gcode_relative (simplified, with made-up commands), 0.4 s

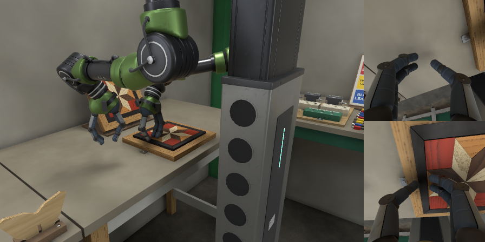R 295 0 47, 0 0 -100, -1 -100 0, 19, tips 0 -19 145, 12 17 146, -12 17 146. L 315 180 93, 0 0 -100, -58 -81 -1, 25, tips 0 21 145, 12 -21 147, -12 -21 147. Base. Camera -352 642 426, 58 -74 -34, -79 -61 -1

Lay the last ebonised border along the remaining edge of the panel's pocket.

T1 G91 G1 X12.1 Y-50.8 Z20.2 A0.0 B0.0 C0.0 S24.0
T1 M100 (index) 0.0 1.3 -0.2
T2 G91 G1 X0.0 Y0.0 Z0.0 A0.0 B0.0 C0.0 S25.2
